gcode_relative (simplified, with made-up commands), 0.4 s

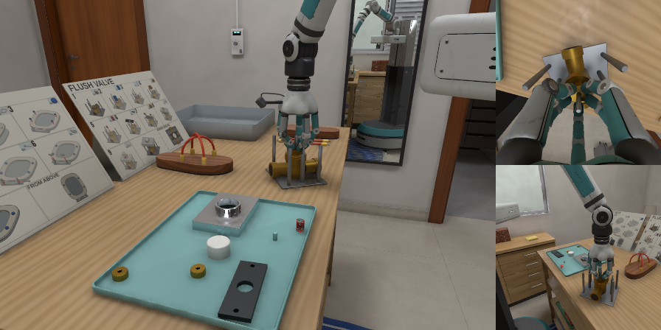R 610 -49 98, 0 0 -100, 3 -100 0, 22, tips 0 -17 145, 19 -6 146, 11 15 145, -12 16 146, -19 -6 146. Base. Camera -31 593 372, 75 -56 -35, -60 -80 -1

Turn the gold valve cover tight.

G91 G1 X0.5 Y0.2 Z0.3 A-0.3 B-0.1 C-45.8 S6.9
